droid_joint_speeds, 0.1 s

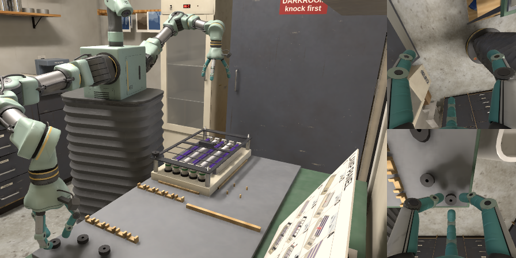R joints 106 105 -116 78 -120 94 -99, 215 -723 895, 0 0 -100, -71 -70 0, 36, tips 0 -26 147, 22 13 147, -22 13 147. L joints -20 126 25 111 -86 93 -85, 393 376 1141, 0 0 -100, 0 -100 0, 142, tips 0 82 147, 71 -41 147, -71 -41 147. Torso joints 393. Base. Camera 675 -1228 1359, -23 93 -30, 97 24 2

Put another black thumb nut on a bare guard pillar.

[0.02, -0.03, -0.18, -0.05, 0.13, -0.20, 0.06, 0.75, 0.000, 0.000, 0.000, 0.000, 0.000, 0.000, 0.000, 0.000, 0.000, 0.00, 0.00, 0.00, 0.00, 0.00, 0.00, 0.00, 0.00, 0.000, 0.000, 0.000, 0.000, 0.000, 0.000, 0.000, 0.000, 0.000, 0.000, 0.000, 0.000, 0.00]
